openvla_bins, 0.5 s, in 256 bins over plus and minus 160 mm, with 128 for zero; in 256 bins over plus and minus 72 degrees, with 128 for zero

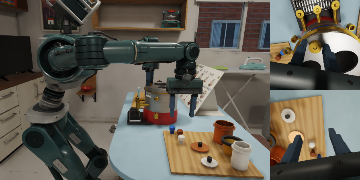R 161 80 688, -2 97 23, -100 -1 -5, 57. L 78 -38 1067, -2 97 24, 41 -21 89, 34. Base. Camera 428, 2 -97 -24

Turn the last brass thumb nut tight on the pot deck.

128 128 128 128 128 128 132 128 128 128 127 161 137 46 128 128 128
